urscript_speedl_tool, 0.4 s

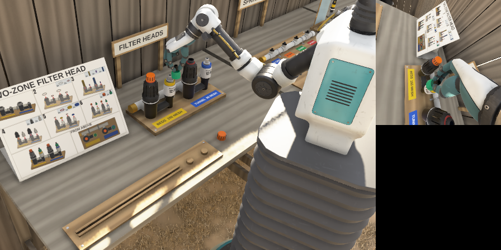R 4 756 1222, 1 100 0, -99 1 -14, 7, tips 15 34 124, 24 55 125, 6 57 125, -10 43 56, -22 42 50. Base. Camera 987, 4 65 76, 100 -6 0

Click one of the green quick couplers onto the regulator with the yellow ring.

speedl(in_tool([-0.077, 0.036, 0.017, -0.01, 0.00, 0.00]), a=5)
rq_move(255)
set_thumb([0.002, 0.006, -0.003])
set_index([0.000, -0.002, -0.002])
set_middle([0.002, -0.003, 0.000])
set_ring([0.000, 0.000, 0.000])
set_little([0.000, 0.000, 0.000])
set_base([0.000, 0.000, 0.000])
